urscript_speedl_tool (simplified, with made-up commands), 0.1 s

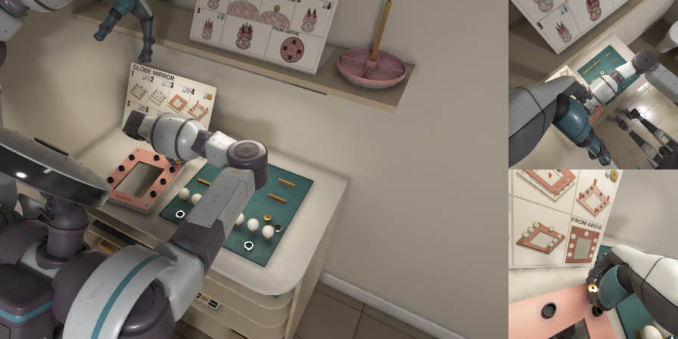R -278 969 1025, 0 100 1, 90 0 44, 17, tips 19 40 153, 35 76 155, 9 78 154. L -325 430 881, -28 74 -61, -54 -65 -53, 119, tips 21 14 152, 30 -130 154, 6 -130 154. Base. Camera 1017, 2 70 71, 100 -3 0

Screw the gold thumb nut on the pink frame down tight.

right: speedl(in_tool([0.009, -0.002, -0.053, 0.00, 0.00, 0.00]), a=5)
right: rq_move(226)
right: set_thumb([0.000, 0.000, 0.000])
right: set_index([0.000, 0.000, 0.000])
right: set_middle([0.000, 0.000, 0.000])
left: speedl(in_tool([0.000, 0.000, 0.000, 0.00, 0.00, 0.00]), a=5)
left: rq_move(0)
left: set_thumb([0.000, 0.000, 0.000])
left: set_index([0.000, 0.000, 0.000])
left: set_middle([0.000, 0.000, 0.000])
set_base([0.000, 0.000, 0.00])
